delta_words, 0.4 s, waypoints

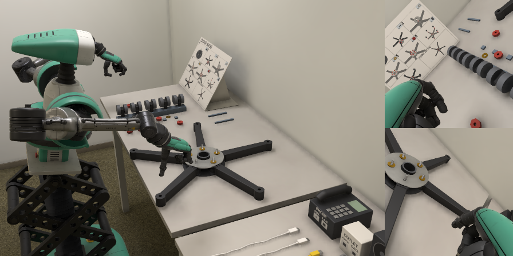R -74 770 1207, 0 100 0, 80 0 60, 71, tips 15 -12 123, 15 105 124, 6 44 75, -10 40 67, -21 39 60. L -408 771 2062, 1 100 1, -99 1 -12, 21, tips 17 -22 107, 17 -72 108, 7 -44 75, -9 -40 66, -22 -39 60. Base. Camera 954, -1 46 89, 100 3 0

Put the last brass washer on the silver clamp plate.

R right 0 open 1t500499500i500500500m500501500r500500500l500500500 L right 0t499499500i500501500m499500500r500501500l500500499 B500595500
